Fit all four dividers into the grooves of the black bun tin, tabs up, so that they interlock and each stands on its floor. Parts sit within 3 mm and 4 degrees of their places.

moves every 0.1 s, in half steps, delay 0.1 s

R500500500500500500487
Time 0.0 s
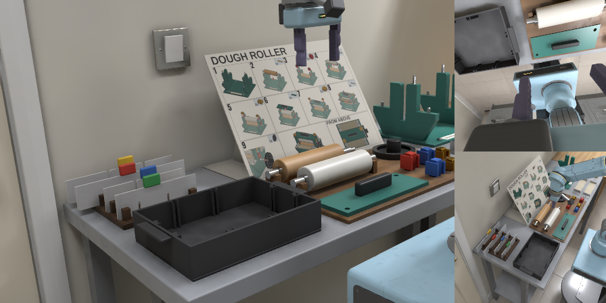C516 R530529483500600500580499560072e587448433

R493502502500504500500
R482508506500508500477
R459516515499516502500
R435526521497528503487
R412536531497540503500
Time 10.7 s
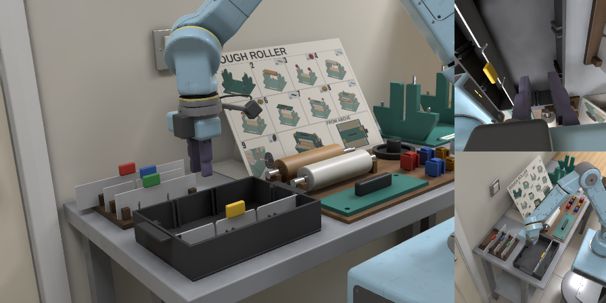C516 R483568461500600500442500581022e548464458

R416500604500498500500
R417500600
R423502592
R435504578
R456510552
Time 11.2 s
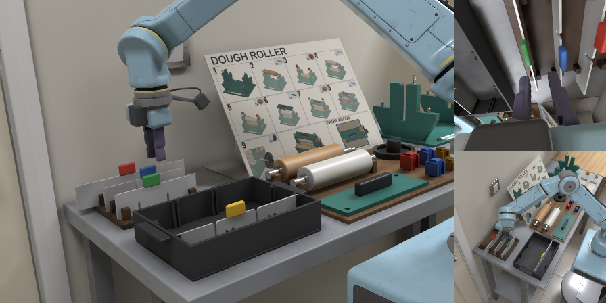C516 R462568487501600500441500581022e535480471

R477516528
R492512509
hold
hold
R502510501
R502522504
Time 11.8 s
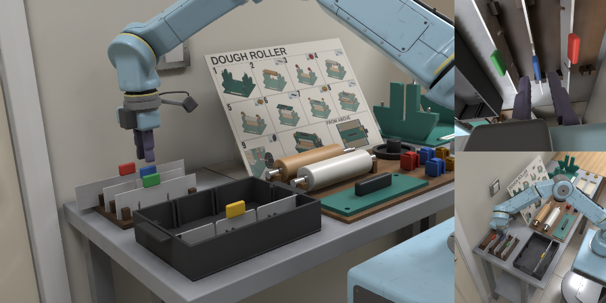C516 R457571493501600500441500581022e530487475

R500530503
R499532502
R499530502
R498524506500500500495
R496516505
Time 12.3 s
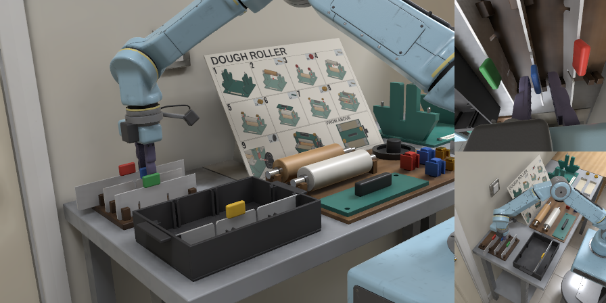C516 R457578494500600500441500581022e528490476

R496510505500500500479
hold
hold
hold
hold
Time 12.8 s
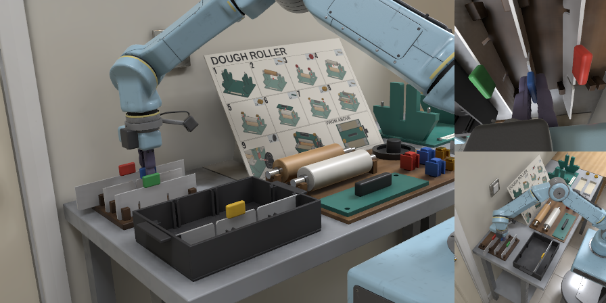C516 R457581494501600500441500581007e527492477

hold
R500498500
R500486500
R500470500
R501444498
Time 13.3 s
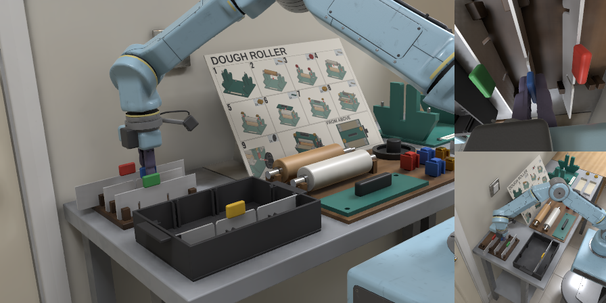C516 R457580494501600500441500581007e528492477

R500424497
R504420493500506500500
R507432485500514500500
R516460469500528500500
R524484452500542500500
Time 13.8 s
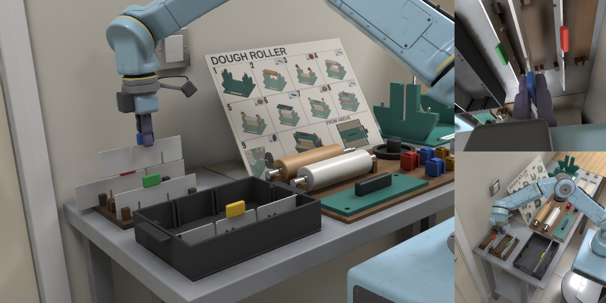C516 R458562493500600500445500584007e532484473

R535496433500560500500
R545498418500574500500
R550500412501580498500
R551500407501582498500
R552500403500584500500
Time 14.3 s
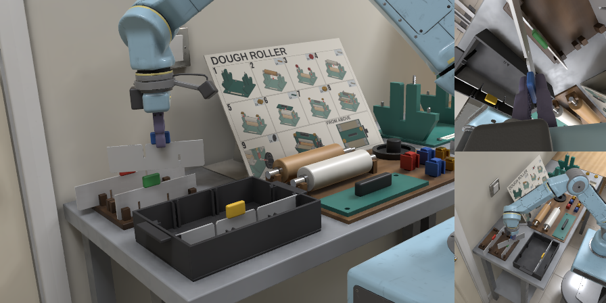C516 R467560474500600501500499600007e539471460

R552500403500586500500
R550500409498582499500
R544500419498576499500
R533506439500560500500
R521512460500540500500
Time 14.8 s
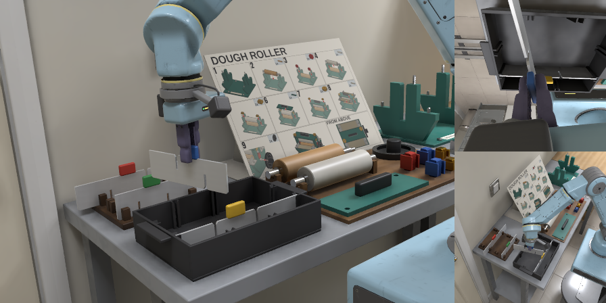C516 R481560450500600501569499573007e547461442

R511518481498520499500
R504518493
R500512500500502500500
hold
hold
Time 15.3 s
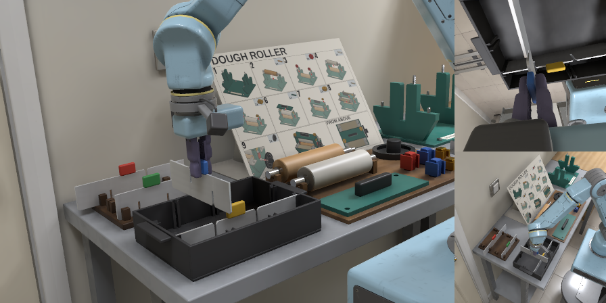C516 R484564444501600500581499558007e546460439

R498506499
R498514499
R498520499
R498522499
R498522499
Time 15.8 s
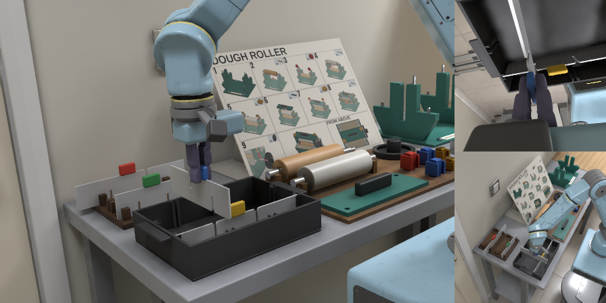C516 R484567444500600500582499558007e545461439

R501520498
R502520501
R502520501
R500524500
R500528500
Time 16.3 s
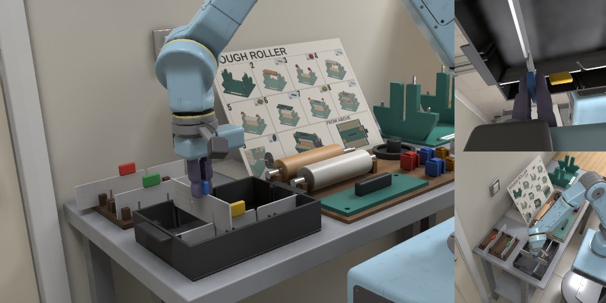C516 R484572444500600500582500558007e541463440

R500532500e481514510
R500532500
R500526500
R500518500
R500512500
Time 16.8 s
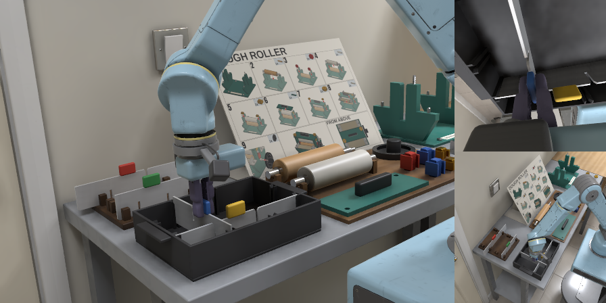C516 R484580444500600500582500558007e537467441

R500508500
R500504500
hold
hold
R500502500502500501515
hold
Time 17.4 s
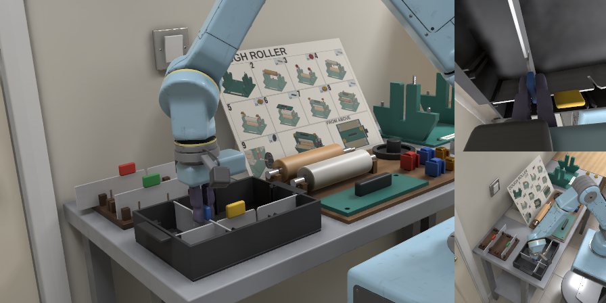C516 R484582444500600500582500558007e535468441

hold
hold
R500492500
R498478499
R497458500500502500500
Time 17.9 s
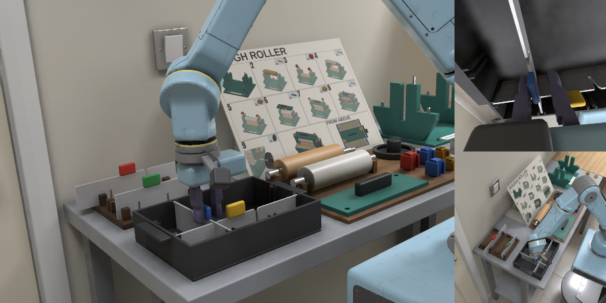C516 R484582444500600501582500558022e536467441

R495438503500504500500
R489440517498512499500
R476460535498524499500
R460484558500540500500
R447496576500556500500
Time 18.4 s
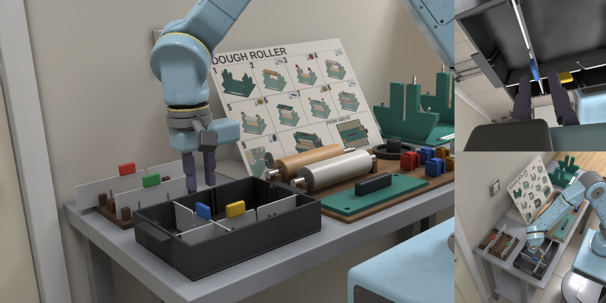C516 R481569448500600500587500550022e541463441

R437500591500568500500
R432500600500576500500
R430500603500580500500
R430500606500582500500
R430502606502580501500
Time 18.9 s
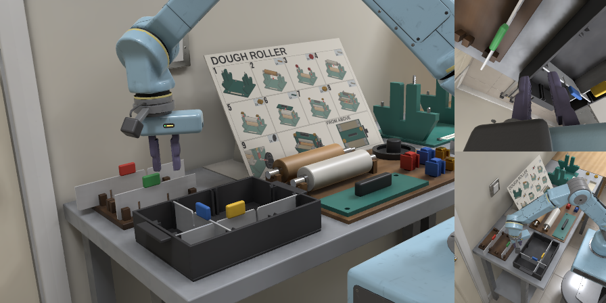C516 R464568472501600500599499488022e529474447

R431500601500578503500
R433500595500572503500
R442504585500560500500
R457508563500544500500
R475514539502526501500
